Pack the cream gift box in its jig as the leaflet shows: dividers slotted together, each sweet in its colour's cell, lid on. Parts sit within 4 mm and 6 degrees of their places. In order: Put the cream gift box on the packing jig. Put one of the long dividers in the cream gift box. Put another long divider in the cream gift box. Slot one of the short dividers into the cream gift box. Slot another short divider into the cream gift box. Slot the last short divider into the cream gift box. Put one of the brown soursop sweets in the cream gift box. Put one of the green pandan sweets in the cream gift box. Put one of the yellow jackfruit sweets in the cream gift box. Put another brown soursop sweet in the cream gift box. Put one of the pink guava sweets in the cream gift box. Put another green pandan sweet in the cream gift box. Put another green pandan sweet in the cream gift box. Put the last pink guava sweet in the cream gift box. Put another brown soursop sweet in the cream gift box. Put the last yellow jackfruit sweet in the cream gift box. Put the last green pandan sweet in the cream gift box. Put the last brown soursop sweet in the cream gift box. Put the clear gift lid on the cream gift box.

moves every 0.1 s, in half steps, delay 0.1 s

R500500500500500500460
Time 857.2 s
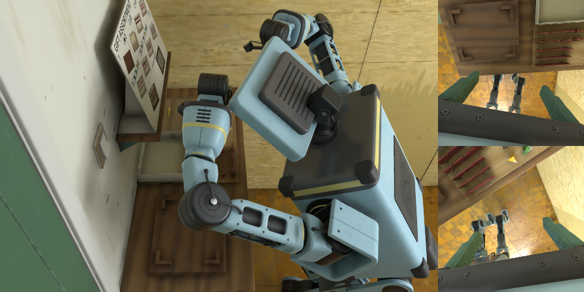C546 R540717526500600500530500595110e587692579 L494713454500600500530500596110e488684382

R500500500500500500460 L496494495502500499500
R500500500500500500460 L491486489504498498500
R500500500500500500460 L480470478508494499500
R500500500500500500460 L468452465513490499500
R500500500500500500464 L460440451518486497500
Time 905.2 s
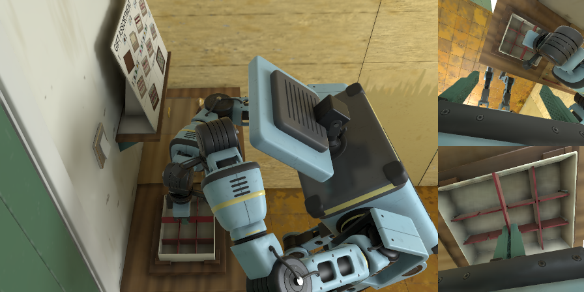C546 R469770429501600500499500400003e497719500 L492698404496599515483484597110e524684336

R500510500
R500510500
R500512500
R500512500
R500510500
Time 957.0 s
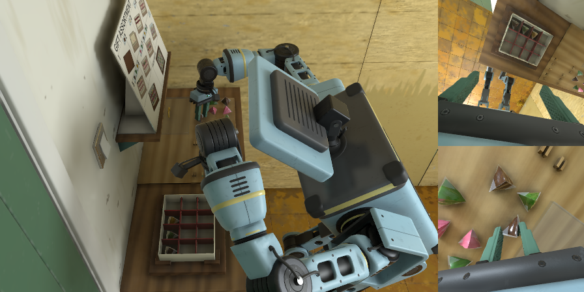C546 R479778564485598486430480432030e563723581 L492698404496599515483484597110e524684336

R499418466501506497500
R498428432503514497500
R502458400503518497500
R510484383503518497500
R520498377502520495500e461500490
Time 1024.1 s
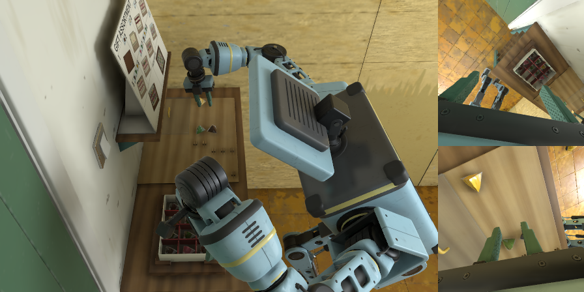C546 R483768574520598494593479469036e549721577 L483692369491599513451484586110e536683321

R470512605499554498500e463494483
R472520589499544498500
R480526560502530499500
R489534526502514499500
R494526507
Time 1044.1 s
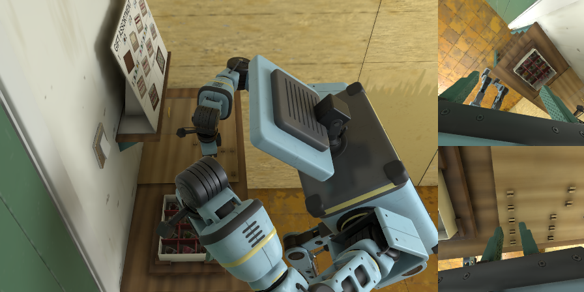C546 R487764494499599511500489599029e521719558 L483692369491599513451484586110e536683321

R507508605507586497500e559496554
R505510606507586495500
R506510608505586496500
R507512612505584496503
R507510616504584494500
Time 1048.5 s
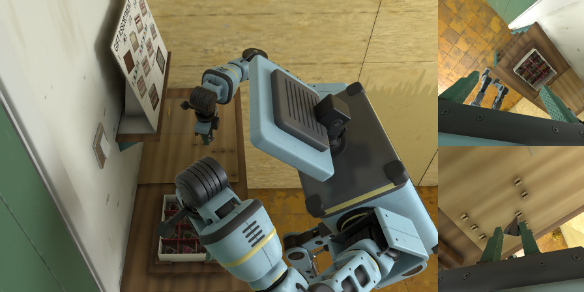C546 R487763508501599513516487598030e527719564 L483692369491599513451484586110e536683321

R495500398493406499500e449496454
R495500398493406499500
R494498396492408497500
R495498394494408496500
R495498389494406496500
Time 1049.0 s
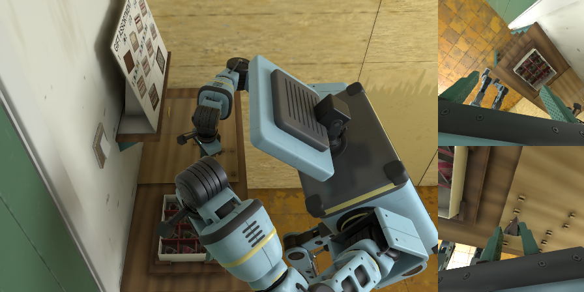C546 R485762480496600505435494576030e513719548 L483692369491599513451484586110e536683321

R496496385496406495500e447496414
R497500384497408493500e451496408
R498512395498420494500e460502408
R496526413498434496500
R499532451499460498500
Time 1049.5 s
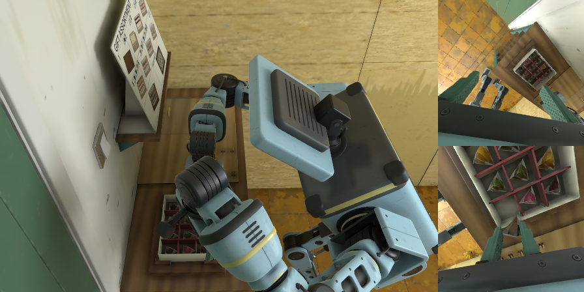C546 R484765451500600501400500508030e501720525 L483692369491599513451484586110e536682321

R499532483
R499518498498498501500
R501506502
R501500502
hold
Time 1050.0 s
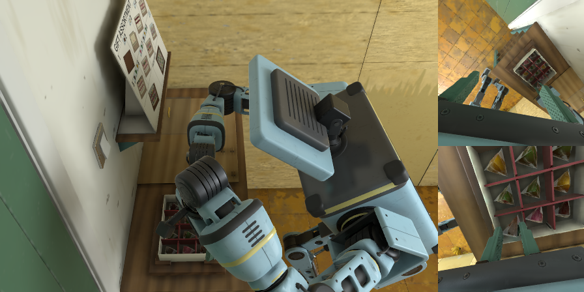C546 R484769449500600500400500501030e500722523 L483692369491599513451484586110e536683321

hold
R500504500
R500510500
R500512500
R503510501
R504510500
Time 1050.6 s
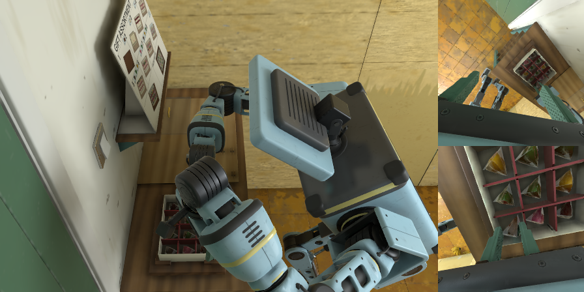C546 R485771449500600500400500501030e500723523 L483692369491599513451484586110e536683321

R502512499
R500512500
R500510500
R500510500
R498512501
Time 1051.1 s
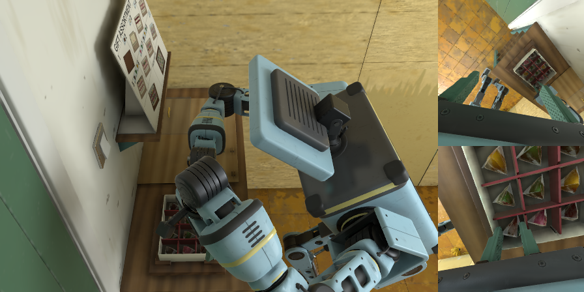C546 R485774449500600500400500501030e501725523 L483692369491599513451484586110e536683321

R498512501
R498512501
R499512498
R499508498500500500510
R500504500
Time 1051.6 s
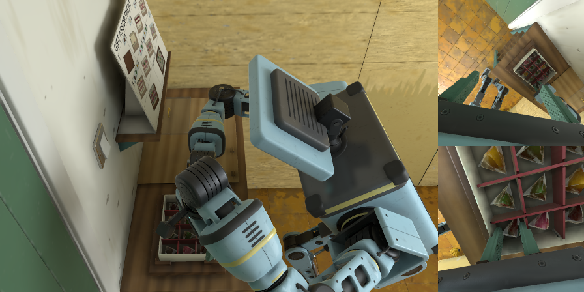C546 R485777449500600500400500501034e501727523 L483692369491599513451484586110e536683321

R500498500500500500494
R501494502
R503490501500500500495
hold
R504498498
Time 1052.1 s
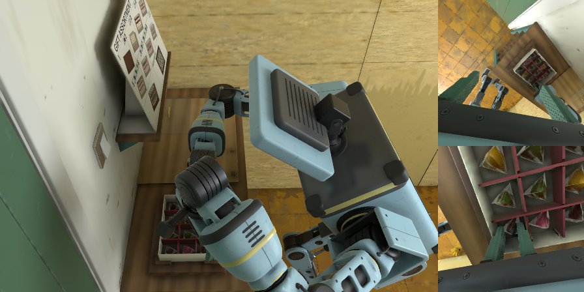C546 R485776449500600500400500501022e501726524 L483692369491599513451484586110e536683321

hold
R502500499
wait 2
R500490500
R500478500
R500456500
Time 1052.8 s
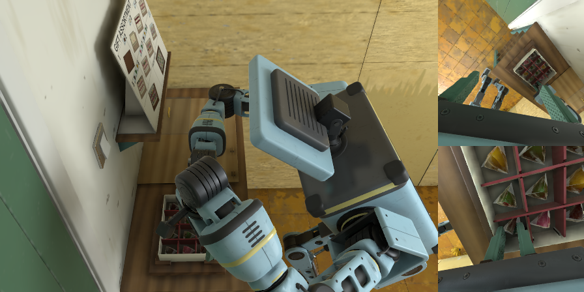C546 R485774449500600500400500501022e501725523 L483692369491599513451484586110e536683321

R498440505
R490436534500500504500e508460525
R480444567500500506500e520466559
R471468597499500509500e533480579
R466496611500500511500
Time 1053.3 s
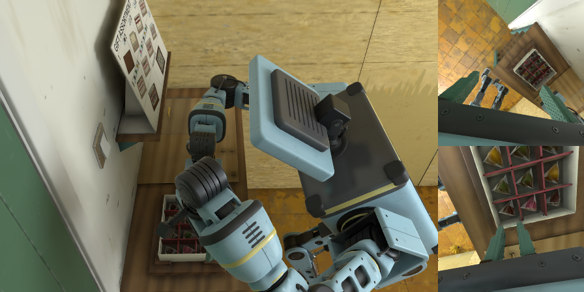C546 R482760458497600500400497501022e504718534 L483692369491599513451484586110e536683321

R464510617501500513500
R465514619500500511500
R463510619500500511500
R463510619501500513500
R463512619502500514500e568502569
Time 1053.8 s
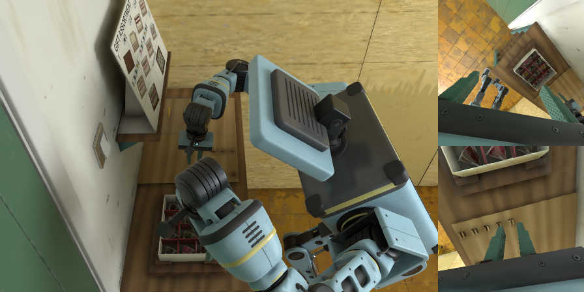C546 R473762490486599500401486501022e520721558 L483692369491599513451484586110e536683321

R464510617502500514500
R464510617501500513500
R463510619501500513500
R463510619500500515500
R465510619500500515497
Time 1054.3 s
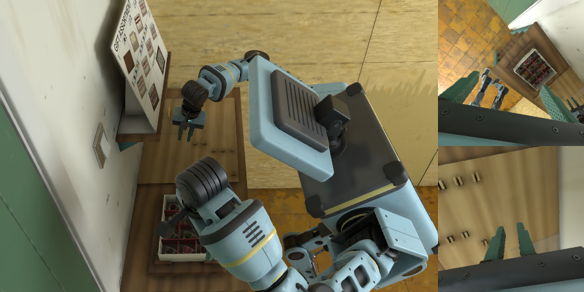C546 R463765522474597500403474501022e537722571 L483692369491599513451484586110e536683321

R464510617501500513500e550498527
R464510617501500513500
R463510619501500513500
R465512619500500511500
R467512609500502511500
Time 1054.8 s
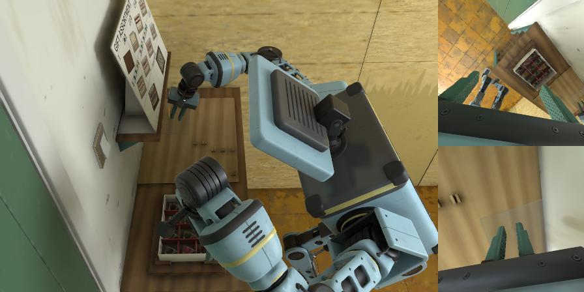C546 R453768555463593500407463500019e547723576 L483692369491599513451484586110e536683321

R470514595501502508500
R480520562
R490524528502500504500
R497518508501500502500
hold
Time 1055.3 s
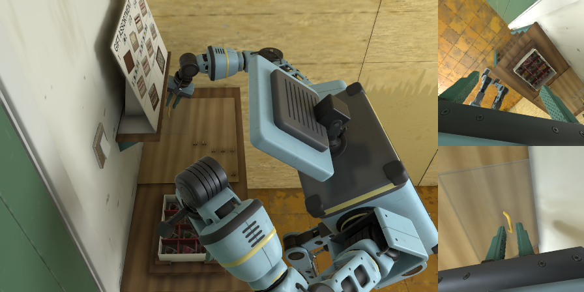C546 R448773572459591501409459500019e547725576 L483692369491599513451484586110e536683321

hold
hold
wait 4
R496506500
R493514499
R489524500
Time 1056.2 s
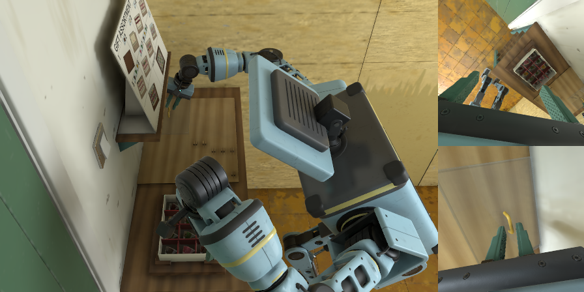C546 R447774572459591501409459500019e546725576 L483692369491599513451484586110e536683321

R487528501
R488524498e491502495
R491518499e490498496
hold
hold
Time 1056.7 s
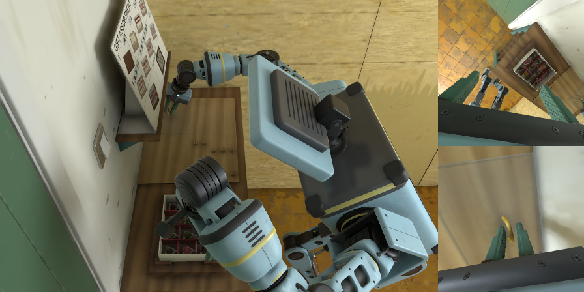C546 R445780572459591501409459500019e544726575 L483692369491599513451484586110e536683321

hold
R500500500500500500481
hold
hold
hold
